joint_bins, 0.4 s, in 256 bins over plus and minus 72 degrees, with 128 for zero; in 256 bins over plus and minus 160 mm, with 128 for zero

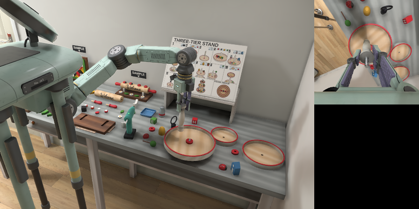R joints 22 119 88 76 62 99 -165, 471 -504 233, 0 1 -100, 90 -43 0, 30. Torso joints 617. Base. Camera -504 -819 816, 79 36 -49, 42 -91 1

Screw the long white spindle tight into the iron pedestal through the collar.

141 124 136 114 132 127 125 52 128 128 128 128
